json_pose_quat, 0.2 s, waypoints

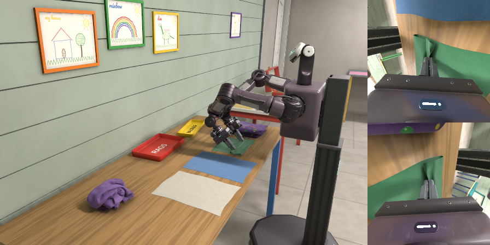R 397 -74 798, -70 12 -71, -71 0 70, 2. L 393 79 798, -70 -12 -71, 71 0 -70, 2. Base. Camera -196 1641 1486, 49 -82 -31, -86 -51 0
{"right": {"position": [0.397, -0.074, 0.798], "rotation": [0.229, 0.637, -0.669, -0.306], "gripper": 0.002}, "left": {"position": [0.393, 0.079, 0.798], "rotation": [0.228, -0.636, -0.670, 0.307], "gripper": 0.002}, "base": [0.000, 0.000, 0.000]}

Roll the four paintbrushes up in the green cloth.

{"right": {"position": [0.398, -0.075, 0.803], "gripper": 0.016}, "left": {"position": [0.394, 0.079, 0.802], "gripper": 0.016}}
